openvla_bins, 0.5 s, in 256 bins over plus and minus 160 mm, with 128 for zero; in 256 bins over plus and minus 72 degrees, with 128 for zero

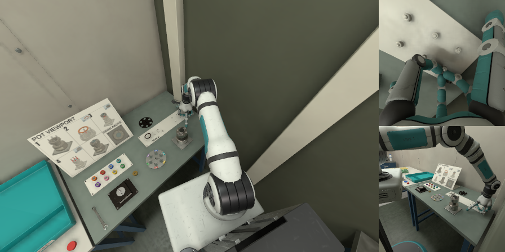R -32 -82 1157, -7 62 78, 92 -26 28, 6, tips 0 -11 133, 107 -35 135, 6 8 132, -7 9 132, -108 -35 134. Camera 885, 0 -60 -80

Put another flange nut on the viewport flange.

127 117 114 128 128 128 0 128 128 128 122 130 131 128 128 128 128 128 128 134 130 132
